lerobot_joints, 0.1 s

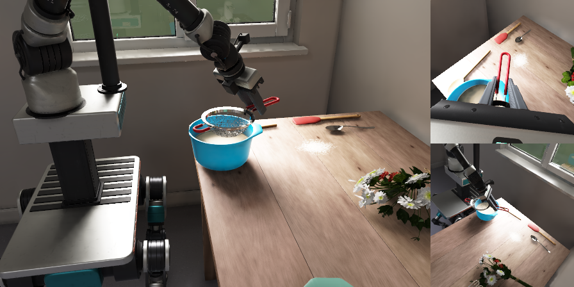R joints -34 41 49 113 0 15 -56, 58 563 169, -34 49 -80, 82 58 0, 31. Torso joints 184. Camera 988 308 579, -87 12 -48, 15 99 -1
{"j1.pos": -34.5, "j2.pos": 41.0, "j3.pos": 48.9, "j4.pos": 113.1, "j5.pos": -0.2, "j6.pos": 14.6, "j7.pos": -55.7, "grip.pos": 24, "t1.pos": 184.5}

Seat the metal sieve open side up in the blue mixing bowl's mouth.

{"j1.pos": -39.6, "j2.pos": 43.5, "j3.pos": 49.2, "j4.pos": 116.7, "j5.pos": -1.3, "j6.pos": 8.5, "j7.pos": -55.9, "grip.pos": 0, "t1.pos": 184.5}
